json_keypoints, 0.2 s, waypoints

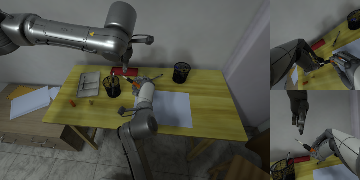R 608 -111 157, 70 50 -51, 71 -43 56, 9, tips 16 33 135, 25 59 135, 5 59 134, -12 69 132. L 619 -67 240, -20 11 -97, -97 -19 18, 14, tips 15 -29 134, 16 -72 136, 7 -47 81, -11 -43 71. Base. Camera 199 -199 627, 61 14 -78, 16 -99 -6
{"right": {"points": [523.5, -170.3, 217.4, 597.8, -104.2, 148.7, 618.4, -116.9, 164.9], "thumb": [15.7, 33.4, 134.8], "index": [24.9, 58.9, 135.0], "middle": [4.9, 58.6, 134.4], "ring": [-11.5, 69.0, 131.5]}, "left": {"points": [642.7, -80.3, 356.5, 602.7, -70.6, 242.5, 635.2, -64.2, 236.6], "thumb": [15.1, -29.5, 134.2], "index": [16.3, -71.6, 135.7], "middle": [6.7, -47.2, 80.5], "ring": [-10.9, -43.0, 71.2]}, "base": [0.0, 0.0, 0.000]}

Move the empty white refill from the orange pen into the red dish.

{"right": {"points": [524.3, -170.1, 218.6, 600.5, -105.3, 151.4, 615.3, -114.1, 163.0], "thumb": [23.7, 74.2, 115.2], "index": [20.1, 35.3, 122.7], "middle": [5.6, 46.1, 127.5], "ring": [-11.8, 68.9, 130.9]}, "left": {"points": [642.0, -80.1, 354.5, 604.8, -69.9, 240.1, 631.6, -64.6, 235.2], "thumb": [16.1, -34.5, 134.2], "index": [16.2, -66.6, 135.7], "middle": [6.6, -46.5, 80.1], "ring": [-10.9, -43.0, 71.3]}}
